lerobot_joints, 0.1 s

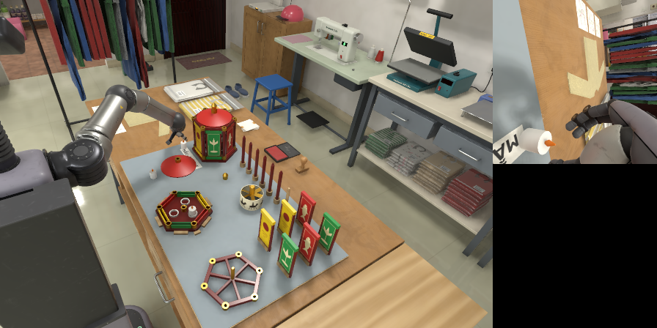R joints 106 31 -39 69 -66 35 29, 488 -589 77, 8 -49 -87, 98 17 -1, 37, tips 13 14 105, 20 64 106, 6 64 105, -8 34 55. Torso joints 830. Base. Camera -695 -153 931, 64 -44 -63, -53 -85 5
{"j1.pos": 106.1, "j2.pos": 31.2, "j3.pos": -39.1, "j4.pos": 68.5, "j5.pos": -65.6, "j6.pos": 35.3, "j7.pos": 29.4, "grip.pos": 46, "thumb_x.pos": 12.9, "thumb_y.pos": 14.0, "thumb_z.pos": 104.9, "index_x.pos": 19.9, "index_y.pos": 63.7, "index_z.pos": 105.6, "middle_x.pos": 5.6, "middle_y.pos": 64.4, "middle_z.pos": 105.2, "ring_x.pos": -8.3, "ring_y.pos": 33.6, "ring_z.pos": 55.3, "t1.pos": 830.5, "forward.pos": 0.0, "left.pos": 0.0, "turn_left.pos": 0.0}

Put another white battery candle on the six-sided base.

{"j1.pos": 102.9, "j2.pos": 32.1, "j3.pos": -37.1, "j4.pos": 66.5, "j5.pos": -62.6, "j6.pos": 34.9, "j7.pos": 26.8, "grip.pos": 45, "thumb_x.pos": 13.0, "thumb_y.pos": 16.5, "thumb_z.pos": 104.9, "index_x.pos": 20.0, "index_y.pos": 61.3, "index_z.pos": 105.6, "middle_x.pos": 5.6, "middle_y.pos": 62.4, "middle_z.pos": 105.2, "ring_x.pos": -8.3, "ring_y.pos": 33.6, "ring_z.pos": 55.4, "t1.pos": 830.4, "forward.pos": 0.0, "left.pos": 0.0, "turn_left.pos": 0.0}
